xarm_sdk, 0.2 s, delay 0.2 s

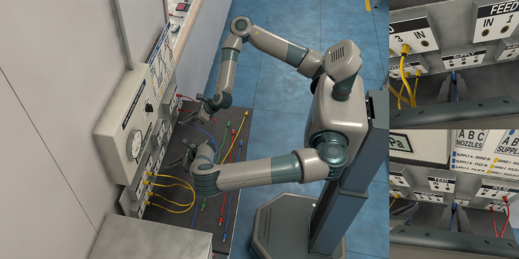R 691 -71 239, 71 1 -70, 0 -100 -1, 16. L 723 117 110, 70 -1 -71, -2 -100 -1, 16. Base. Camera 325 1038 1515, 18 -63 -75, -97 -23 -4
right.set_servo_cartesian([691.4, -71.4, 239.2, -179.3, -45.2, -0.4])
right.set_gripper_position(103)
left.set_servo_cartesian([723.0, 116.5, 109.9, -179.6, -44.5, -1.6])
left.set_gripper_position(103)
base.move(0.0, 0.0, 0.0)

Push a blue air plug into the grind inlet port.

right.set_servo_cartesian([691.2, -71.3, 239.2, -179.3, -45.2, -0.4])
right.set_gripper_position(0)
left.set_servo_cartesian([753.6, 118.6, 79.4, -179.5, -45.0, -1.6])
left.set_gripper_position(0)
base.move(-0.1, 0.0, 0.0)
